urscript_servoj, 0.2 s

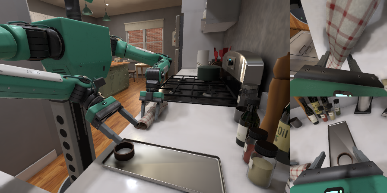R joints 83 69 -118 141 3 -68 -80, 489 -279 87, 81 2 -59, 0 -100 -4, 92. L joints 69 27 -91 111 70 -62 -5, 469 -39 20, 1 -41 -91, 100 2 0, 60. Torso joints 724. Base. Camera 704 -613 320, -38 87 -30, 92 39 -4
servoj([1.4414, 1.2072, -2.0540, 2.4630, 0.0446, -1.1897, -1.3892]) # right
rq_move(41) # right
servoj([1.2041, 0.4726, -1.5904, 1.9370, 1.2270, -1.0892, -0.0810]) # left
rq_move(115) # left
set_torso([0.724])
set_base([0.000, 0.000, 0.0000])

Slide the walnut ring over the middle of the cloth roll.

servoj([1.3908, 1.2473, -2.0869, 2.4340, -0.0865, -1.1101, -1.3977]) # right
servoj([1.2000, 0.4679, -1.5928, 1.9316, 1.2230, -1.0878, -0.0807]) # left
rq_move(129) # left
set_base([0.000, 0.000, 0.0003])
